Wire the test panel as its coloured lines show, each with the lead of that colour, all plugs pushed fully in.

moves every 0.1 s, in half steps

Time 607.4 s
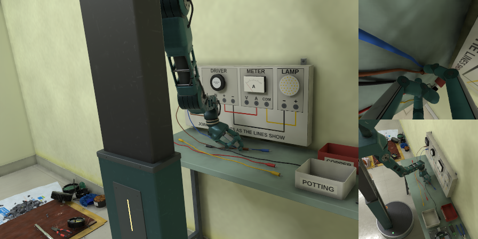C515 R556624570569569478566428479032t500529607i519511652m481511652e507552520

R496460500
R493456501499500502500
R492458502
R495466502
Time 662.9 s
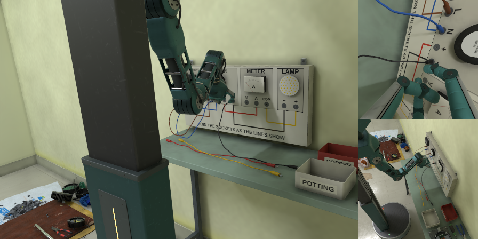C515 R546573585543566562564430531032t500530607i519511653m481511652e504552506

R510508441497536496500
R522518444493538496500
R531524442489538499500
R534528439488536500500
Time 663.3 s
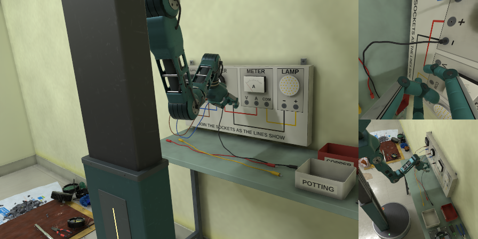C515 R551577573558568545570430516032t500530607i519511653m481511652e500555499

R535530437488536500500
R538534436488536500500
R543538437488538500500
R544542438491538500500
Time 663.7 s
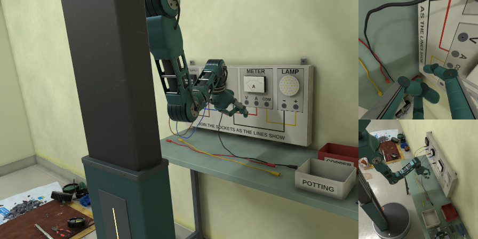C515 R559585559567571522572431503032t500530607i519511653m481511652e500556496

R547544437492538498500
R548546435492538498500
R548546435494538499500
R551548434494536499500
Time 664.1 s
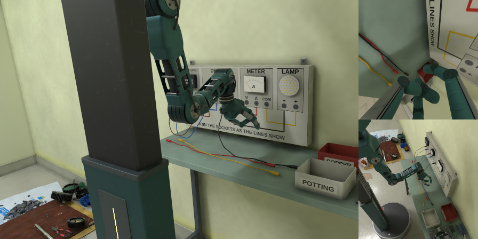C515 R570594545571571500570430487032t500530607i519511653m481511652e500556493

R552548433493536501500
R553548434491538500500
R552548435493538501500
R555550435493538501500
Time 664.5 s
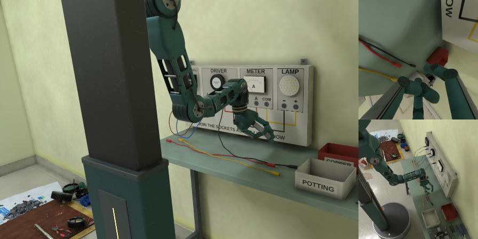C515 R581605530567571478565429472032t500530607i519511653m481511652e504556493

R554548436493536501500
R548542444495532502500
R536532456496524500500
R519518474497514501500
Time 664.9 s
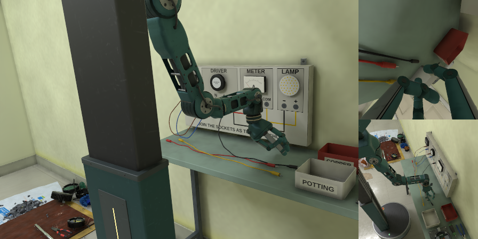C515 R589613519561569461558428463032t500530607i519511653m481511652e511553496

hold
R500500500
hold
hold
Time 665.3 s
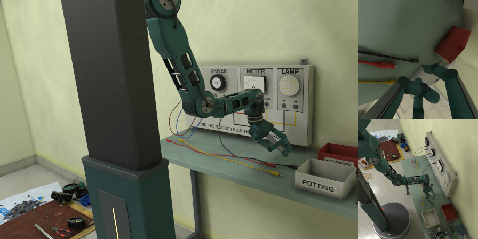C515 R590613519560570461558428462032t500530607i519511653m481511652e512553496

R502524501500502500500
R505544503
R505548503501504498500
R505540503
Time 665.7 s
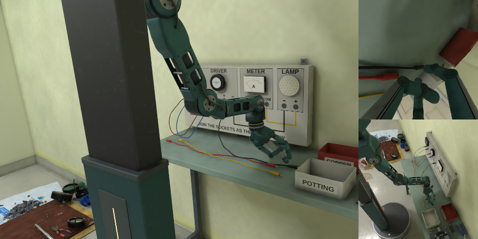C515 R591621519560569459557428461032t500530607i519511653m481511652e514552497

R502532501
R500524500
hold
R500504500
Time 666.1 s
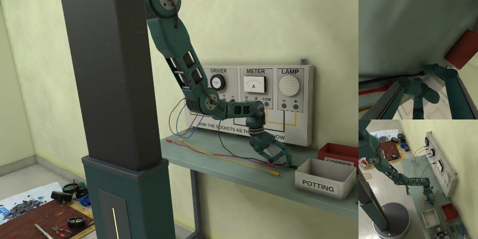C515 R591625519560569460557428460032t500530607i519511653m481511652e516551498

hold
hold
Ri492495500m508495500
Ri488493499m511494500
Ri488493498m512493498
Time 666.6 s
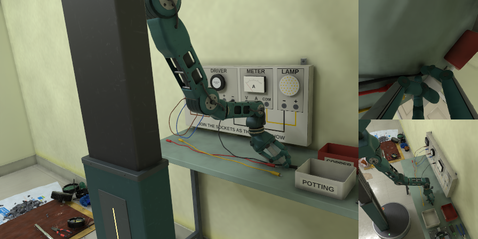C515 R591625519560569460557428460021t500530607i511507653m488507653e516551498

hold
Ri491495497m511494496
Ri488493495m513492495
Ri486492493m515491493
